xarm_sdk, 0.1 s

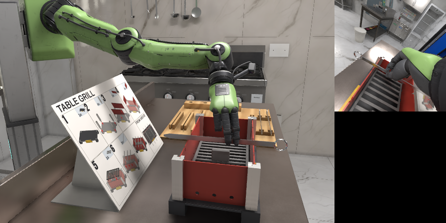R 288 -831 1038, 2 -16 -99, -68 -73 11, 0, tips 16 41 125, 24 54 126, 6 53 124, -10 41 57. Base. Camera -185 -1316 1318, 49 82 -30, 85 -52 -2
arm.set_servo_cartesian([288.4, -831.5, 1038.1, 173.8, -7.2, -42.3])
arm.set_gripper_position(0)
arm.move_thumb(16.2, 40.6, 124.7)
arm.move_index(24.2, 54.2, 125.6)
arm.move_middle(5.8, 53.4, 124.5)
arm.move_ring(-9.9, 40.7, 57.3)
base.move(0.0, 0.0, 0.0)

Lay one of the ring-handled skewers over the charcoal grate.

arm.set_servo_cartesian([288.5, -831.7, 1018.9, 173.8, -7.2, -42.3])
arm.move_thumb(17.5, 52.4, 120.6)
arm.move_index(22.9, 49.6, 124.0)
arm.move_middle(5.5, 49.6, 122.7)
arm.move_ring(-9.9, 41.3, 58.2)
base.move(-0.1, 0.0, 0.0)
